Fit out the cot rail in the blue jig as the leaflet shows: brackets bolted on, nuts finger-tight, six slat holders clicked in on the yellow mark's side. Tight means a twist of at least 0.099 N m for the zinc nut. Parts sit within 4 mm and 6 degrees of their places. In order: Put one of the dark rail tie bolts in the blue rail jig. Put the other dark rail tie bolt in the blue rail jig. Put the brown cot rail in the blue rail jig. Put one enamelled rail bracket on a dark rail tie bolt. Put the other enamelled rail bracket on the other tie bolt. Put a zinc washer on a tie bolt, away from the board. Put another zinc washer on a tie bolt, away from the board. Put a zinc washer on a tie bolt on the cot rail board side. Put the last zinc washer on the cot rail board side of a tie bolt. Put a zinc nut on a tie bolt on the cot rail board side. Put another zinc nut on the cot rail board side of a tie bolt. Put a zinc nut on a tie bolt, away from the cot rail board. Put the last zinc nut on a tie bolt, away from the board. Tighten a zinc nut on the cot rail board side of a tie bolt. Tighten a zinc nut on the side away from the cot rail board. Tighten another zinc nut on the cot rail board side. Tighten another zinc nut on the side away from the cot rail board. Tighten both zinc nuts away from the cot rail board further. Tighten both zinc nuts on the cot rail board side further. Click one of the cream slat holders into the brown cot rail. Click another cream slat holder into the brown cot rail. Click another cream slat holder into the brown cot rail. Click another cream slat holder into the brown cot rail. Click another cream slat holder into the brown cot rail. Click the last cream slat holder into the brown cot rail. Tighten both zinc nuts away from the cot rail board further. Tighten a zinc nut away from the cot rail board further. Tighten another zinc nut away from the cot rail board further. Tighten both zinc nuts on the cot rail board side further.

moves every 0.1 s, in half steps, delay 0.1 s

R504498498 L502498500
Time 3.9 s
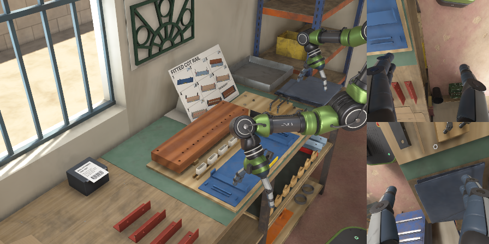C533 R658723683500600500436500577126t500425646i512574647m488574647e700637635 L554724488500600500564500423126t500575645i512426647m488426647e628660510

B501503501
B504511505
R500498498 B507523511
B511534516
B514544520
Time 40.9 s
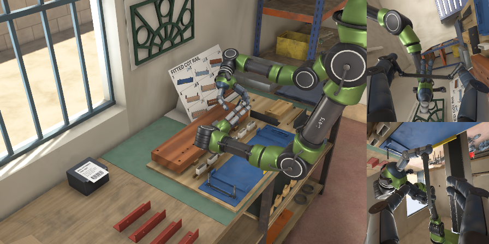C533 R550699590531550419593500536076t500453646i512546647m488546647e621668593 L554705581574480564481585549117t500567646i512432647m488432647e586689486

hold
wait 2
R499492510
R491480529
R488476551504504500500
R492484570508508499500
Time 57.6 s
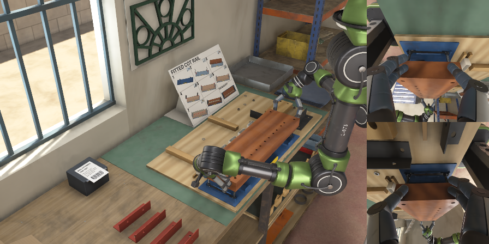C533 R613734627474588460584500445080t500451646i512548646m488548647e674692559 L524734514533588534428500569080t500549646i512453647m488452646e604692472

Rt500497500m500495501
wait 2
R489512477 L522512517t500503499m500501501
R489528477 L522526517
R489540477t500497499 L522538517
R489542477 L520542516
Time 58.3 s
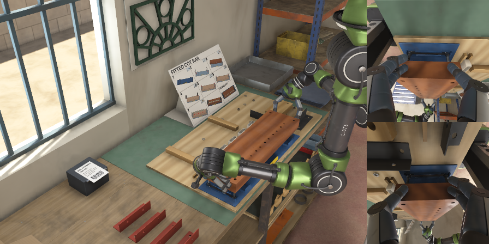C533 R613736627474588461584500446080t500451646i512548646m488548647e674692559 L524736514533588534428500569079t500549645i512453647m488452647e604692472

R489538477 L520540516t500504500
R489532477 L522534515
R489526477t500498500m500496500 L522528515
R489522477 L522522515
Lt500504500
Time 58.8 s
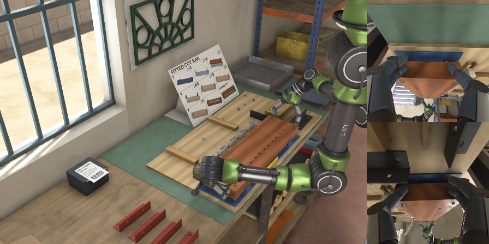C533 R613744627474588460584500446080t500451645i512548646m488548647e674692559 L524744514533588534428500569079t500549645i512453647m488452647e604692472

L520506516
Rm500495500
hold
hold
R503498492t500493500i500504500m500500501 L508498501t500509500i500495500m500497501
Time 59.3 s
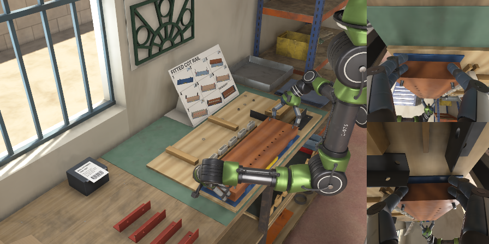C533 R613746627474588461584501446080t500451645i512548646m488548646e674692559 L524746514533588534428500569079t500549645i512453647m488452647e604692472

R513492506t500492500 L497492488t500510500
R519474514t500492500m500502501 L490474479t500511500i500496500m500495501
R522456521t500496500m500503500 L483454474t500507500m500496500
R516438518t500502500m500503500 L486438480500500500500t500498500m500498499
R509432509 L493432489t500495500m500500499
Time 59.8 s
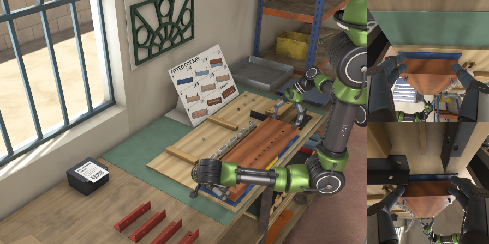C533 R616741629473587458584500445090t500443645i512552646m488549647e673692560 L523741511534587536428500569094t500559645i512448647m488448648e603692472

R504448502t500503500 L498450496t500494500
Rt500502500
Rm500501499 L502490498
hold
hold
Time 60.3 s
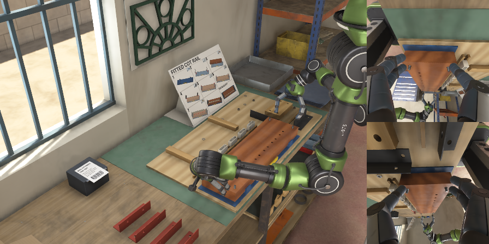C533 R616734630473587458583500445088t500447645i512552646m488551647e673692561 L522734511534587536428500569088t500553645i512448647m488448647e601692472

Rm500501500
hold
hold
R502500500
hold
hold
R502498500
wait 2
Lt500501500i500499500m500499500
Lt500507501i500493501m500493501
Lt500514501i500485501m500485501
Lt500519500i500482500m500484500
Li500484499m500484499
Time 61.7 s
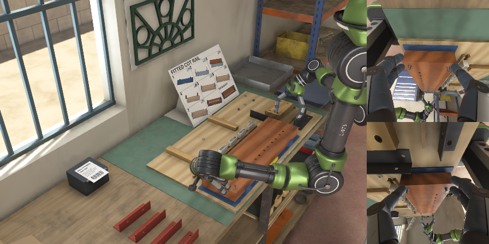C533 R616734630473587458583500445088t500447645i512552646m488552646e673692562 L522734511534587536428500569101t500560646i512442648m488442648e601692472

Lt500509499
hold
hold
hold
R517502510507500491500t500509500i500491500m500491500 L498496498504510504500t500491500i500509500m500509500
R534504522512500479500t500513500i500488500m500488500 L496494498507520511500t500488500i500512500m500512500
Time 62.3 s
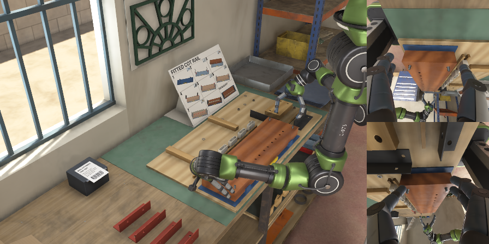C533 R616734630473587458583500445088t500447645i512552646m488552646e673692562 L522734511534587536428500569126t500575645i512426647m488426647e601692472

R554508536522500464500t500513500i500488500m500488500 L493492495510534517500t500488500i500511500m500511500
R567510548527500455500t500512500i500488500m500488500 L491492495514546522500t500489499i500510499m500510499
R575514553532502449500t500512500i500488500m500488500 L487488492517560526500t500489500i500511500m500511500
R575512553532502449500t500512500i500488500m500488500 L485486492521570531500t500488500i500511500m500511500
R565512546529502457500t500512500i500488500m500488500 L483484490522576537500t500488500i500512500m500511500
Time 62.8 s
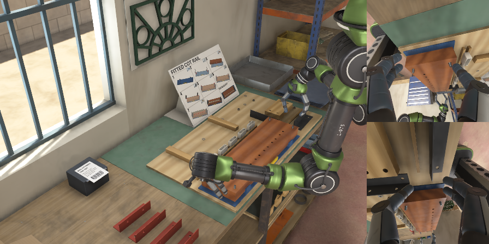C533 R627736638495596472582488444055t500464645i512536646m488536647e672692563 L520732510533588534449487585098t500558645i512442647m488442647e597692472

R550508536524500466500t500512500i500488500m500488500 L483484490523576545500t500488497i500512498m500511499
R532504522514500479500t500512500i500488500m500488500 L483482488522568555500t500488492i500512494m500511495
R517502510507500489500t500501500i500499500m500499500 L483482488521560565500t500487486i500512488m500512489
Rt500506498i500495499m500495499 L483480488516552572500t500488487i500512486m500513485
Rt500501500i500499500m500498500 L485482488511546578500t500489491i500511489m500511488
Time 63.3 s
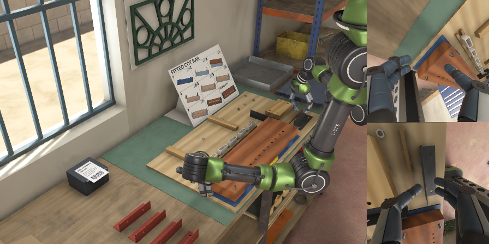C533 R637738646516598487578479441023t500480645i512520647m488521647e672692563 L516729508518593533506465594061t500539639i512461641m488460642e591691472

R500498498t500508498i500494499m500494499 L487482488503544581500t500489495i500510494m500510493
Rt500511496i500491497m500491497 L487484488493544580500t500491498i500510498m500510498
Rt500499500i500499500m500499500 L489486491485546579500i500505500m500506500
Rt500503499i500497499m500497499 L489488493477548576500t500496500i500505500m500505500
Rt500495503i500502502m500502502 L491488495472552571500t500498499i500501499m500501499
